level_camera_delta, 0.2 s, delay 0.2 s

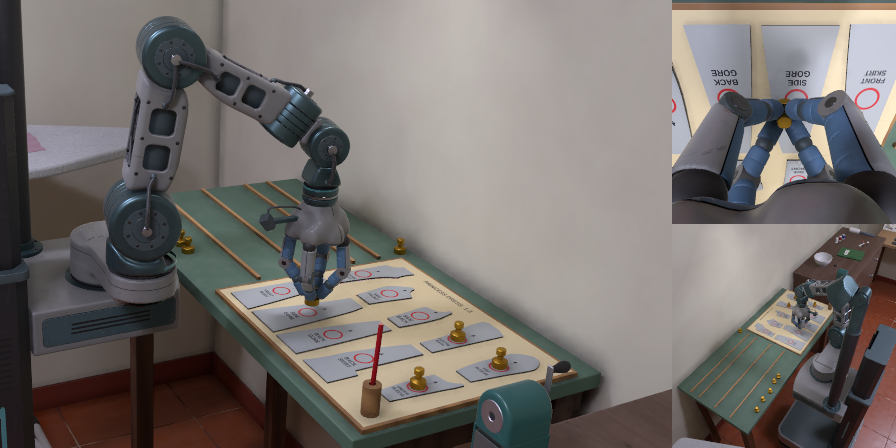R 8 712 1562, -1 100 1, 25 0 97, 10, tips 0 -14 157, 15 0 157, 0 15 158, -15 0 157. Base. Camera 770, 2 35 93, 100 -7 0

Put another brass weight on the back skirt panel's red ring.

R555501417499500499490t500509496i488500494m500485493r513500493 B500500500
